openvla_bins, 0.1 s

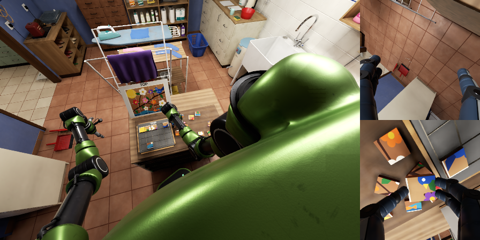R -37 19 1019, -10 33 94, -96 -27 -1, 43, tips 0 -28 145, 12 32 147, -12 33 147. L -592 57 849, -29 9 95, 52 85 8, 126, tips 0 75 145, 12 -74 147, -12 -74 147. Base. Head -37 61. Camera 987, 0 -48 -88

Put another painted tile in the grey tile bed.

118 130 129 120 119 94 58 128 128 128 128 128 128 128 128 128 128 128 128 128 128 128 255 128 128 128 128 128 128 128 128 128 128 128 128 128 128
